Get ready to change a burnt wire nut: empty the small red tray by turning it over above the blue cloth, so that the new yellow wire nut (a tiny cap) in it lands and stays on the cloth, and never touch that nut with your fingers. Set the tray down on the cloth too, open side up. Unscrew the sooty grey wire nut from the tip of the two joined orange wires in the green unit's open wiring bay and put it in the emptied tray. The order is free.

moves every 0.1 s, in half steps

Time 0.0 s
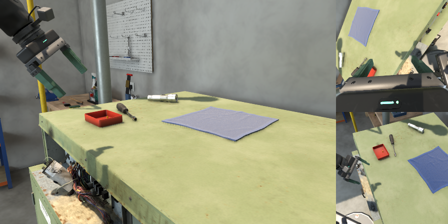C515 R440525417556580522480539410110e409490314

R502500499500500500460
R498508517499494498460
R492520545497486495460
R488530570494478489500
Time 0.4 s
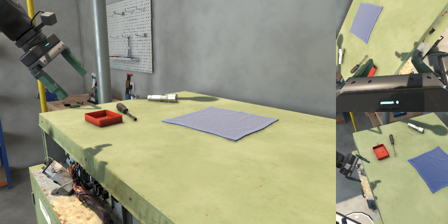C515 R439528424557578525487538408105e409490317

R485536586494474485500
R484540593494472485460
R483542595494472485460
R483540595494472485468
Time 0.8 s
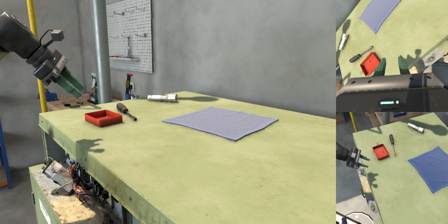C515 R435537444560573532510533406024e406488332

R482540594493472483500
R484540593493472483500
R484540593493472483500
R484538593494472481500
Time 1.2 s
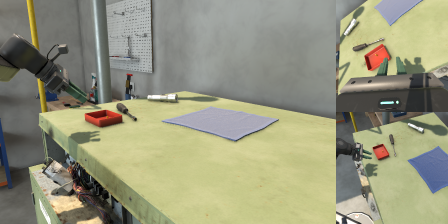C515 R431546465561568541533525409022e402490349

R484538593494472481500
R482538594494474481500
R484538593493476479500
R483540591493476479500
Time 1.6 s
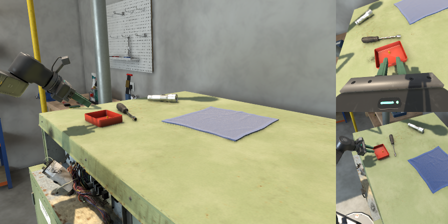C515 R427554486563561548553512416022e399494367

R483540591491476480500
R486532580492478481500
R490526565496482484500
R494514540499488489500
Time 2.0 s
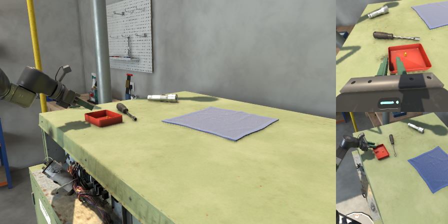C515 R424561501563556554564501423022e396501383

R499506514
hold
hold
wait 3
R504496495
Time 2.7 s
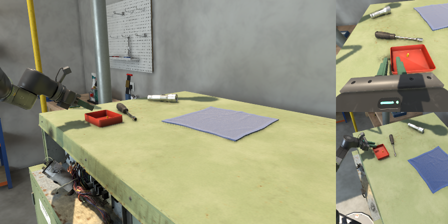C515 R423562503563554555566500425022e396502384

hold
hold
hold
R509516509
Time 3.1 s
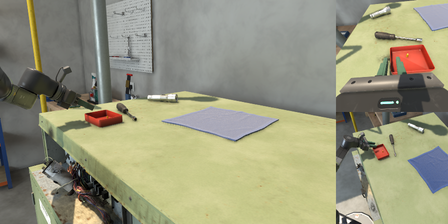C515 R424562503563554555566500425022e396502384

R516532521
R522538524
R523532517500498500500
R515518506
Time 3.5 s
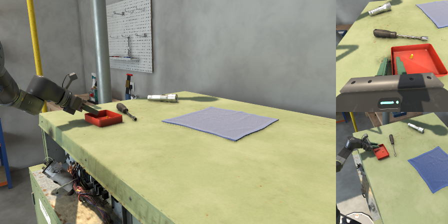C515 R427568508563555555566500425022e397505390

hold
R501498497
hold
R502498499500500500478
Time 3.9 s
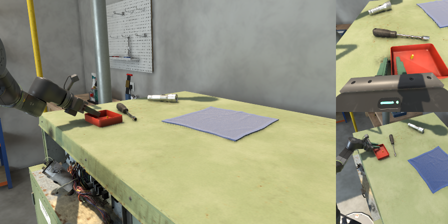C515 R428570508562554556567500426022e397505390

hold
hold
hold
hold
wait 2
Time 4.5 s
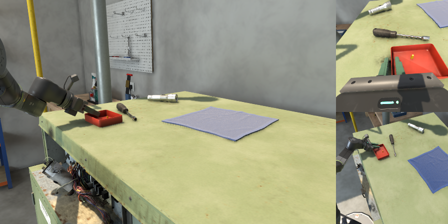C515 R428570508563554556567500426017e397506390

hold
hold
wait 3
R510468497
R519438497
